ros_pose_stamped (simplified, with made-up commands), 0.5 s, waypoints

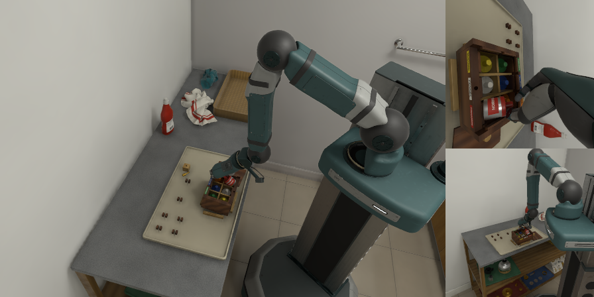R 230 -403 107, -32 -43 -84, 89 -44 -11, 15, tips 20 22 125, 16 60 124, 6 43 74. Base. Camera 810 160 1047, -51 -49 -70, -74 67 6
pose: {position: {x: 0.2298, y: -0.4032, z: 0.1070}, orientation: {x: 0.806, y: 0.521, z: -0.260, w: 0.100}}
gripper: {position: 0.0150}
thumb: {thumb_x: 0.0204, thumb_y: 0.0216, thumb_z: 0.1249}
index: {index_x: 0.0162, index_y: 0.0597, index_z: 0.1238}
middle: {middle_x: 0.0064, middle_y: 0.0435, middle_z: 0.0738}
base: {forward: 0.0000, left: 0.0000, turn_left: 0.000}

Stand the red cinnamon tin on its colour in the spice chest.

pose: {position: {x: 0.2276, y: -0.4025, z: 0.1205}, orientation: {x: 0.812, y: 0.514, z: -0.256, w: 0.101}}
gripper: {position: 0.0097}
thumb: {thumb_x: 0.0154, thumb_y: 0.0290, thumb_z: 0.1250}
index: {index_x: 0.0153, index_y: 0.0649, index_z: 0.1257}
middle: {middle_x: 0.0065, middle_y: 0.0435, middle_z: 0.0733}
base: {forward: 0.0001, left: 0.0000, turn_left: 0.000}
